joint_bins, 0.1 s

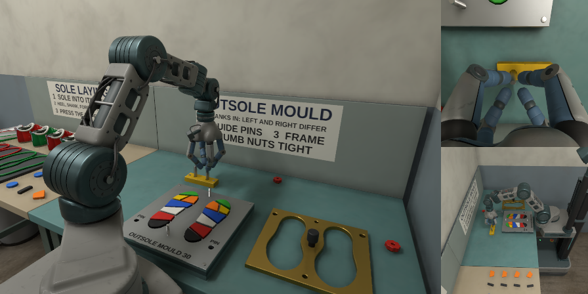R joints -49 52 31 85 0 64 -47, 607 106 76, 0 0 -100, 71 70 0, 22, tips 0 -21 155, 21 0 155, 0 21 155, -20 0 155. Torso joints 516. Base. Camera -138 -315 450, 84 42 -34, 44 -90 0

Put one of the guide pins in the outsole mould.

128 128 128 128 128 128 128 48 128 128 128 128 128 128 128 128 128 128 128 128 128 128 128 128
